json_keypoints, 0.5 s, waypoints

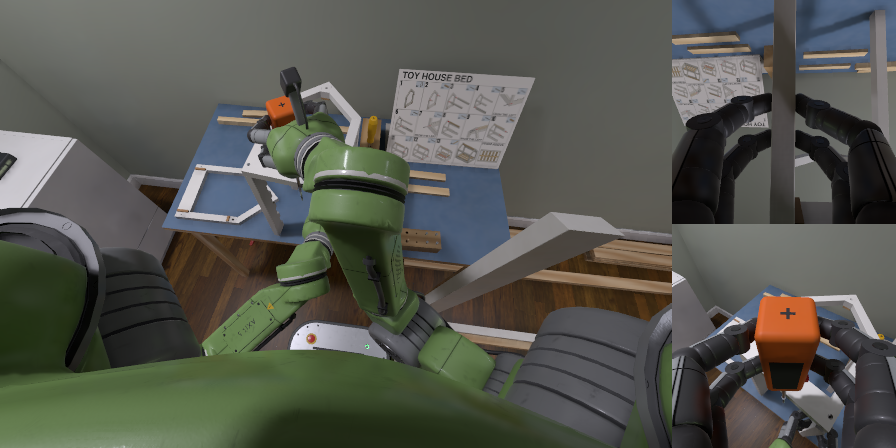R 402 129 499, 74 49 -47, 57 -82 3, 35, tips 19 -22 144, 18 28 147, -18 26 146, -18 -24 143. L 410 47 245, 85 -12 -52, 14 99 1, 10, tips 18 13 146, 18 -14 145, -18 -13 146, -18 13 145. Base. Camera 92 9 812, 44 6 -90, 13 -99 0
{"right": {"points": [313.7, 69.5, 554.6, 386.5, 150.9, 497.9, 417.5, 106.1, 499.6], "thumb": [19.3, -22.4, 143.9], "index": [18.4, 28.1, 146.8], "middle": [-18.4, 26.5, 146.1], "ring": [-18.4, -24.0, 143.4]}, "left": {"points": [308.5, 61.2, 307.3, 412.0, 62.5, 244.8, 407.8, 32.3, 244.7], "thumb": [18.5, 12.6, 145.6], "index": [18.4, -13.9, 145.5], "middle": [-18.4, -13.2, 145.6], "ring": [-18.4, 13.3, 145.3]}, "base": [0.0, 0.0, 0.000]}

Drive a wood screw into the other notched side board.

{"right": {"points": [302.6, 70.6, 582.4, 380.2, 145.8, 526.5, 402.5, 113.5, 527.9], "thumb": [19.1, 13.6, 124.9], "index": [15.4, -28.0, 109.7], "middle": [-21.4, -27.6, 111.1], "ring": [-21.4, 26.9, 106.5]}, "left": {"points": [308.7, 61.5, 306.5, 411.5, 57.8, 244.0, 408.7, 37.7, 243.9], "thumb": [18.2, -22.5, 123.4], "index": [17.4, 37.8, 98.7], "middle": [-18.4, 37.8, 100.6], "ring": [-19.4, -36.0, 104.2]}}
